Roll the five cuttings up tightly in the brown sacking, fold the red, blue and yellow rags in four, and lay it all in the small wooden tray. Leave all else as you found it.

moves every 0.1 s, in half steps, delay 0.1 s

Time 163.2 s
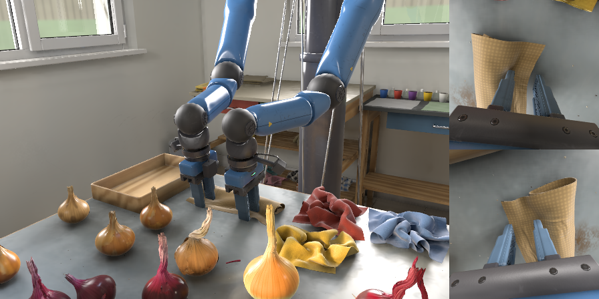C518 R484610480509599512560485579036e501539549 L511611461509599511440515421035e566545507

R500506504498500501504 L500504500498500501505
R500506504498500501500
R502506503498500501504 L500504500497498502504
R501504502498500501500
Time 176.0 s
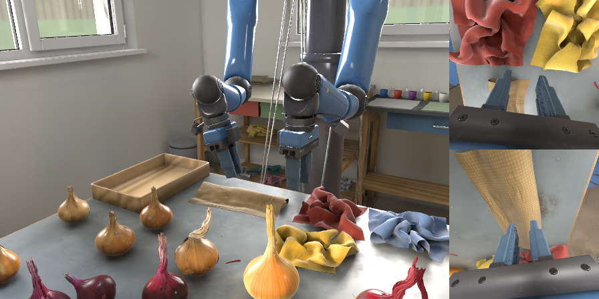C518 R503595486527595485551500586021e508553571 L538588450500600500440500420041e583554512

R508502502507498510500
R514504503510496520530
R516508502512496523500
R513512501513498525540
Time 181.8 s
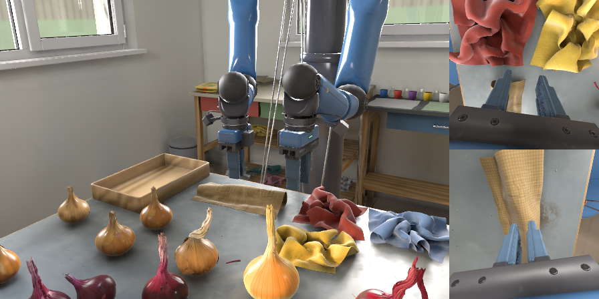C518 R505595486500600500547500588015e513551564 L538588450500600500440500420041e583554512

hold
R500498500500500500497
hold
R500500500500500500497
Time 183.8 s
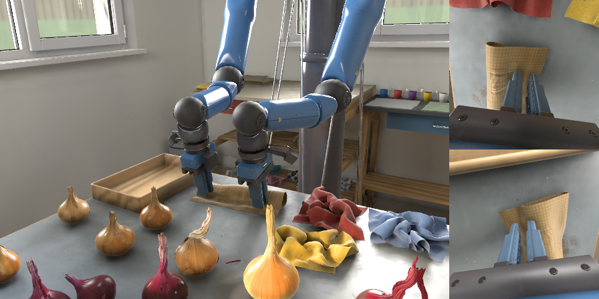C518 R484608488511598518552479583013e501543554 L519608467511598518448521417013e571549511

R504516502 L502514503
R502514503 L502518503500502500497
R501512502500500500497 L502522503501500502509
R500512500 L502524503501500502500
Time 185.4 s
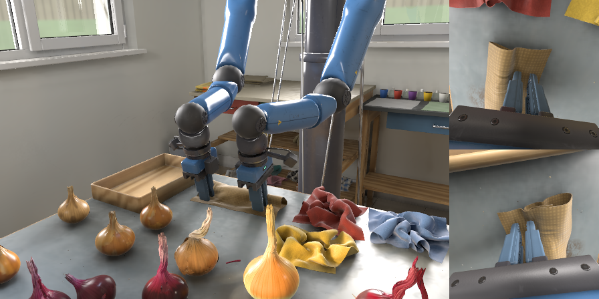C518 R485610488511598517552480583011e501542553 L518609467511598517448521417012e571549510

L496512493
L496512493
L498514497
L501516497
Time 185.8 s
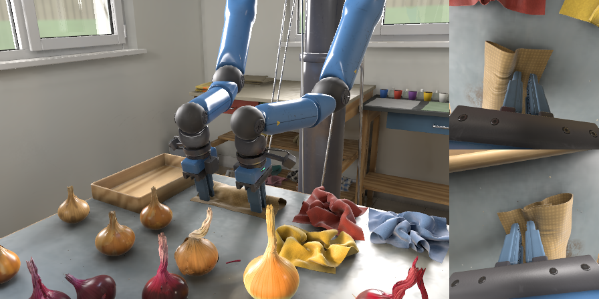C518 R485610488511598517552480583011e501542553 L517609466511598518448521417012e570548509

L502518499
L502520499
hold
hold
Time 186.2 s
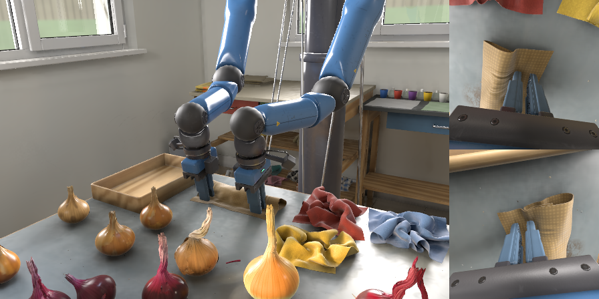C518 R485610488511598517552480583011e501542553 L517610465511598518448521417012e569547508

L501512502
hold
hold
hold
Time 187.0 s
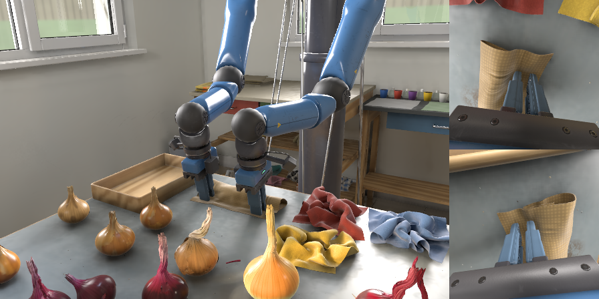C518 R485610488510598516552481583012e501543554 L517611465510598517448520417011e570548509

R504510507500500500513 L503510505500500500509
R504512507498500501500 L503510505
R503512508500500500505 L503510505500500500503
R503512508500500500500
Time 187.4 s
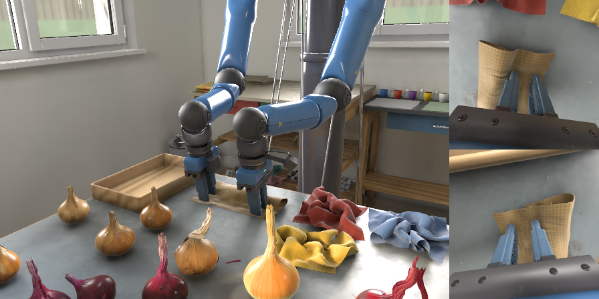C518 R485610489509599514552484584028e503545556 L517610466509598515448518417022e571549510

R503512508500500500505 L502512503500500500504
R504512509500500500500 L503510505
R503512508501500502505 L503510505499500498503
R503512508501500502500 L506510506
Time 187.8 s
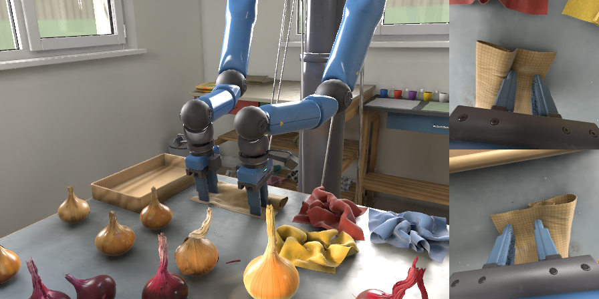C518 R486610490508599512552486584036e503546559 L518610467508599514448516416027e572550511

R503512508500500500505 L505510504502500499504
R504512509500500500500 L503510505502500499500
R503512508500500500500 L502510503500500500500
hold
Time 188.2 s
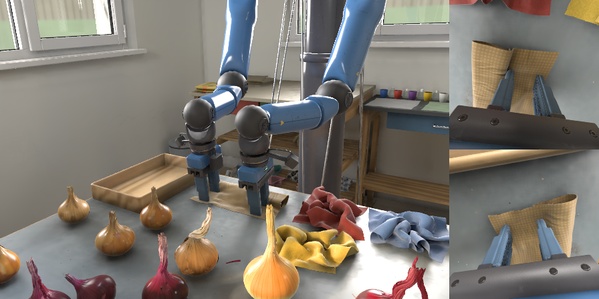C518 R486610490506599509553489584041e504548561 L518610467508599512448515416032e573551512

hold
hold
L504510502
L504510502503500498503
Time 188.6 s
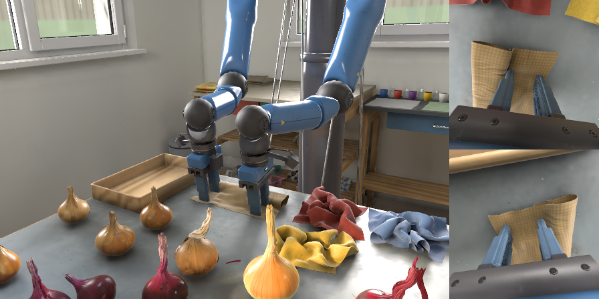C518 R486610491506599509553489584041e505548562 L518610467507599512448514416032e573551513

hold
L501510502503500498504
hold
L501510497502502499504
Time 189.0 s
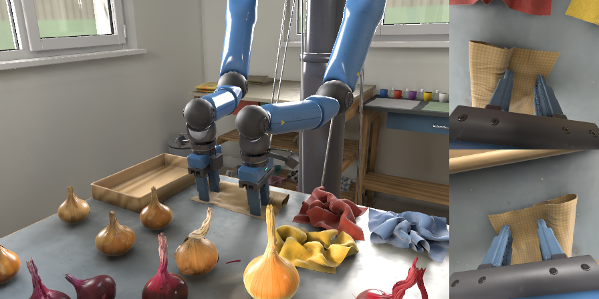C518 R486610491506599509553489584041e505548562 L518610467508599513448515416035e573551513

hold
hold
hold
hold
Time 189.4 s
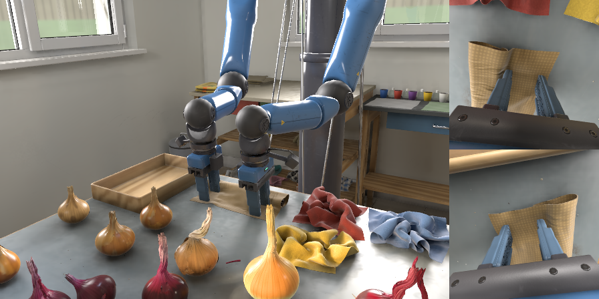C518 R486610491506599509553489584041e505548562 L518610467507599512447514416038e573551513

L499510498
R499508503 L498508497
R498504501 L498504497
R499498498 L500498496
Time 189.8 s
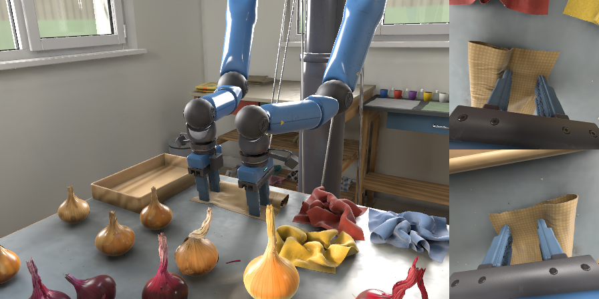C518 R486610491506599509553489584041e505548562 L518610467508599512447515416039e573550512

R498490497 L500490496
R498476497498500501500 L498478497498500501500
R498462497495500503500 L498468497493500504500
R500458500495500503500 L502460499492500505500
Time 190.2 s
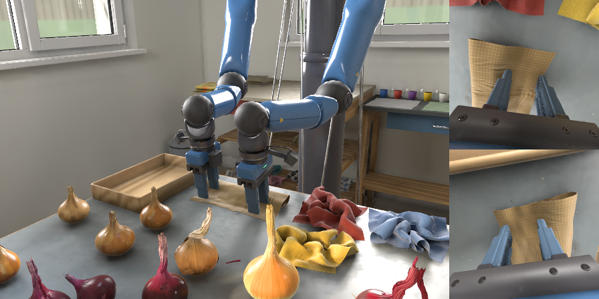C518 R486607490506599509553489584042e505548561 L517607466507599512447514416039e573550512

R503460501495500503507 L505452497492500505505
R514470500495500503500 L521446491490502507500
R529478500495502503513 L542440485485502510511
R543484501 L561440480483504511500
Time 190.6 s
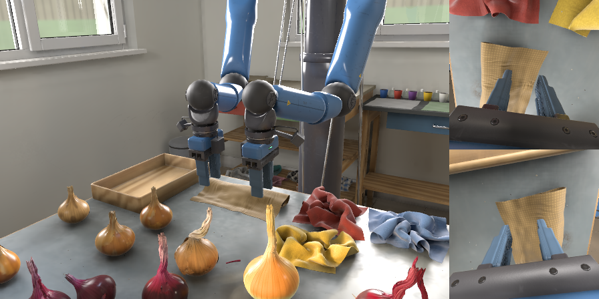C518 R488599490503600505553494584044e506549563 L520596464502600503446504416039e576552515

R552490502497502502508 L570442479485504510512
R552496502497502502500 L566454481488504508500
R546500501498502501504 L557466485492506505503
R543502501498502501500 L550472485492506505500
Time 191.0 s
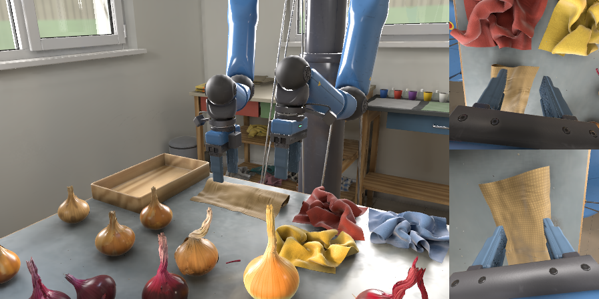C518 R499597490502600502555497584063e510551566 L535584460494600493443491418057e585556520

R543504501498502501505 L546476487493504504504
R546506501498502501500 L545482488493504504500
R543506501497502502500 L540488491492504503500
R527504502 L524494496
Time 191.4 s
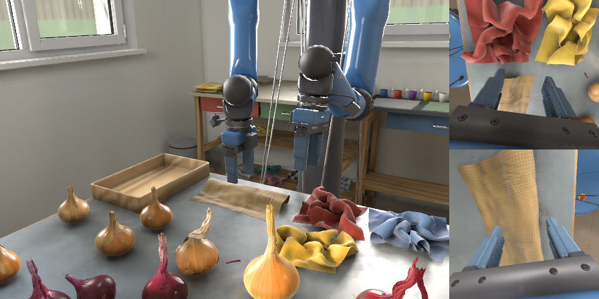C518 R508598490500600501556499583068e514553568 L545579457490599487441484421060e591558522

L507498500498500501500
L499500498
hold
hold
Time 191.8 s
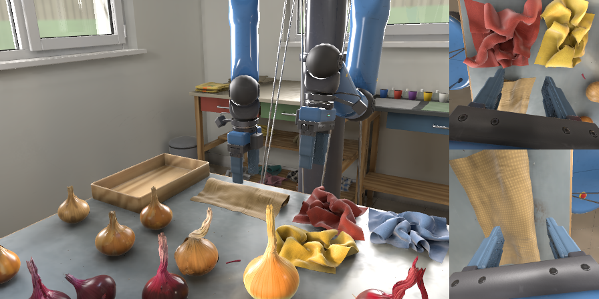C518 R511598491500600500556500583068e515553569 L547579457489598486441482422060e593558524

hold
R502510499
R499520498
R498522497
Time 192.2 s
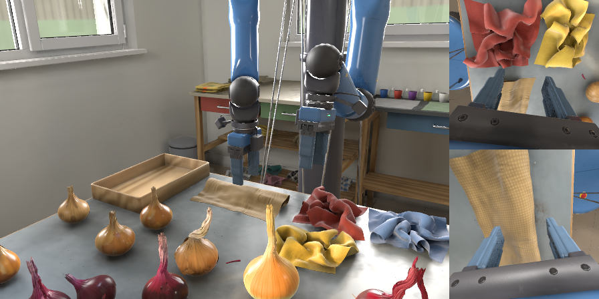C518 R511600490500600500556500583068e515553569 L547579457489598486441482421060e593558524

R498520497500502500500
R499518498
R500516500500502500500
R500514500
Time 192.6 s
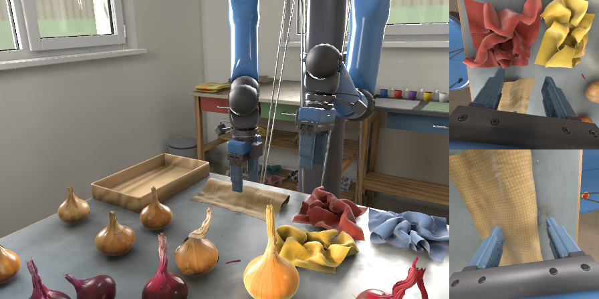C518 R510604490500600500557500582068e515553569 L547579457489598486441482421060e593558524

R500512500
R498512501
R498512501
R500512500
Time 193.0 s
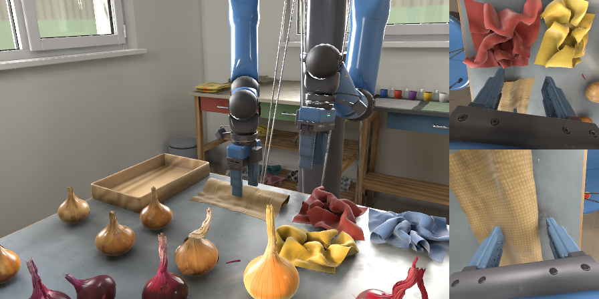C518 R510607490500600500557500582068e515553569 L547579457489598486441482421060e593558524

R501510502
R501508502
R500508500
R500506500
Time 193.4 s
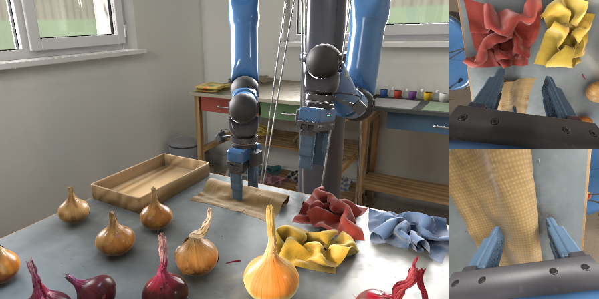C518 R510610490500600500557500582068e515553570 L547579457489598486441482421060e593558524

R500504500
hold
hold
hold
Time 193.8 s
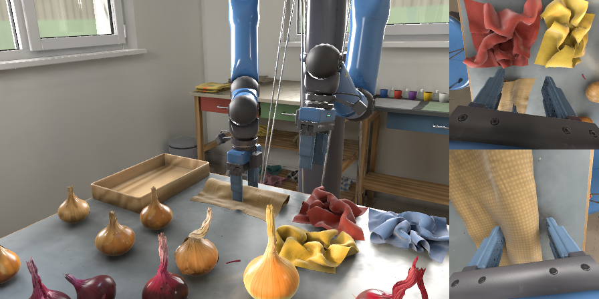C518 R510610490500600500557500582068e515553570 L547579457489598486441482421060e593558524

R500500500500500500497
R499500498
R498500497
R498500497
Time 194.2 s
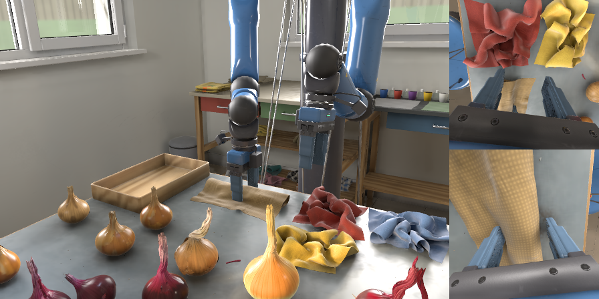C518 R510611490500600500557500582065e515553569 L547579457489598486441482421060e593558524

R498500497500500500497
R498500497
R498498497500500500497
R498498497
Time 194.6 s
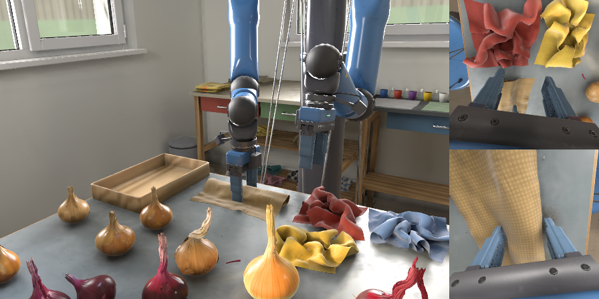C518 R510611489500600500557500582059e515553569 L547579457489598486441482421060e593558524

R498500497500500500497
hold
R497500499500500500497
R496500498
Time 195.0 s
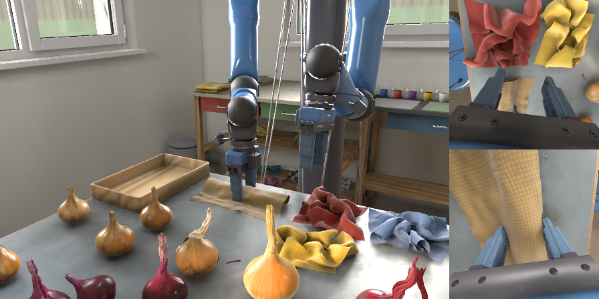C518 R509611488500600500557500582053e515552568 L547579457489598486441482421060e593558524

R498500497500500500497
R498500497
R498500497500500500497
R498498497
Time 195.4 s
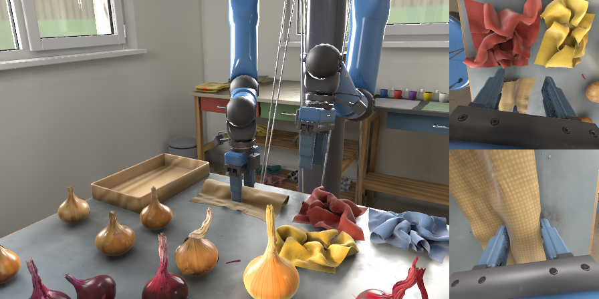C518 R509611488500600500558500582048e515552567 L547579457489598486441482421060e593558524

R498498497500500500497
R498500497
R498500497500500500497
hold
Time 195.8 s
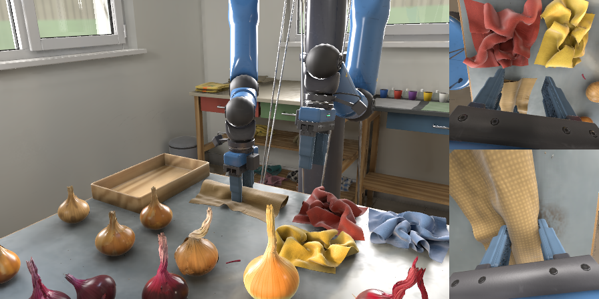C518 R508611487500600500558500582042e514552566 L547579457489598486441482421060e593558524

R499500498500500500497
R500500500
R500500500500500500497
hold
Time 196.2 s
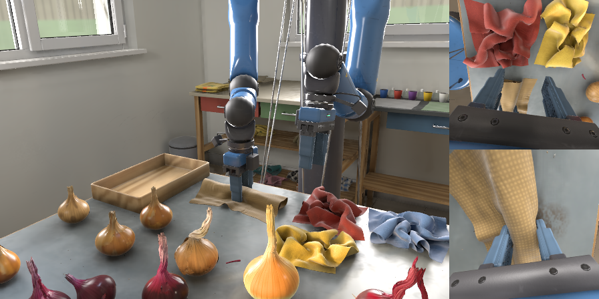C518 R508611486500600500558500582036e514551566 L547579457489598486441482421060e593558524

R500500500500500500497
hold
R501500502500500500497
hold
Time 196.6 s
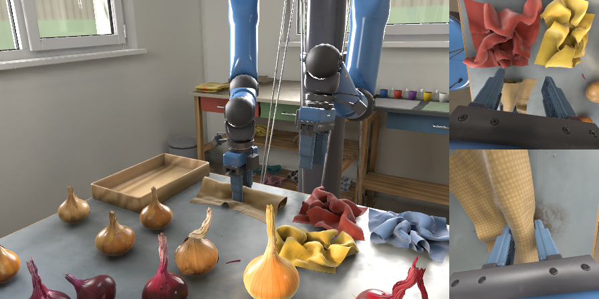C518 R508611486500600500558500582031e514551566 L547579457489598486441482421060e593558524

hold
hold
R499498498490500507497
R498496497482500512496
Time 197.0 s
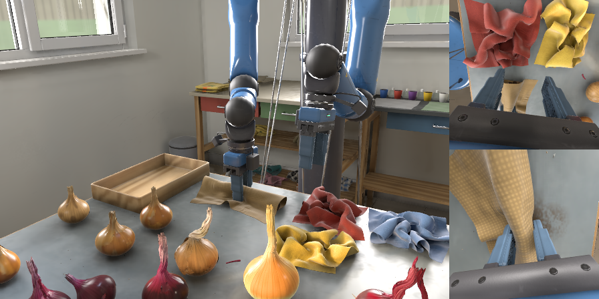C518 R508610486499600499558501582028e514551566 L547579457489598486441482421060e593558524

R498494497480500513500
R495494496481500515500
R495496496479500516500
R498496497479500516500
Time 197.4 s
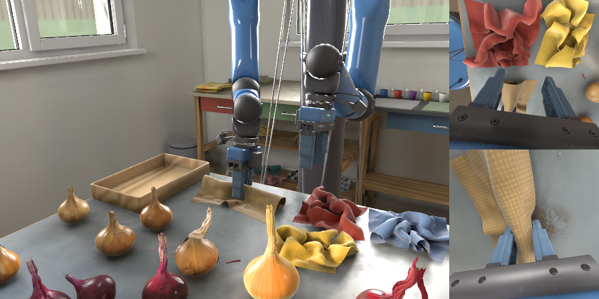C518 R507609486489598484556520580027e516555574 L547579457489598486441482421060e593558524

R498496497478500514500
R498494497480500513500
R498494497481500515500
R498494497479500516500
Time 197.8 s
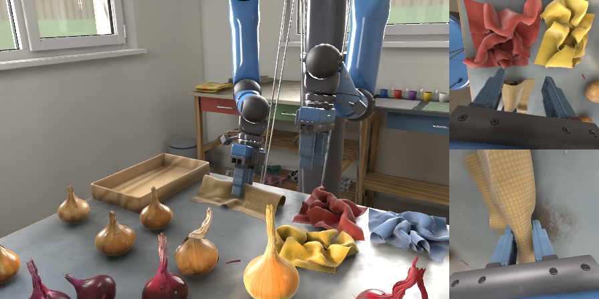C518 R507608485478592469553538576027e518557582 L547579457489598486441482421060e593558524

R499496498478500514500
R499496498480500513500
R497494499481500515500
R499494498481500515500
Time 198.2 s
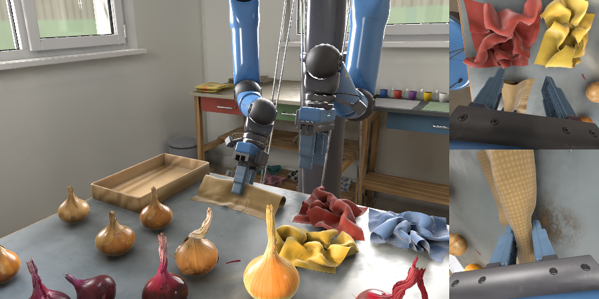C518 R506608484469583455548555568027e518559590 L547579457489598486441482421060e593558524

R499496498480500513500
R499496498478500514500
R499496498479500516500
R497496499481500515500
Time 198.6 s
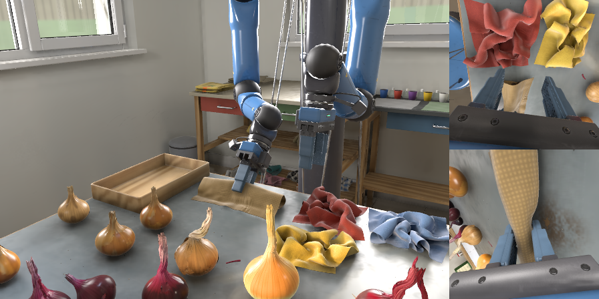C518 R506607484460571442541570558027e519560596 L547579457489598486441482421060e593558524

R497494499481500515500
R500496500479500516500
R500496500478500514500
R499496498480500513500
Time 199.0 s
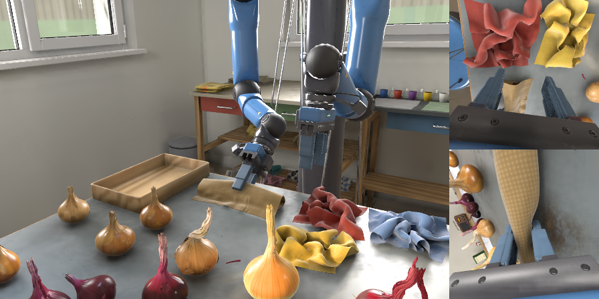C518 R506606484453556432532583546027e518560600 L547579457489598486441482421060e593558524

R500496500481500515500
R498496501481502515500
R500498500488500508500
hold
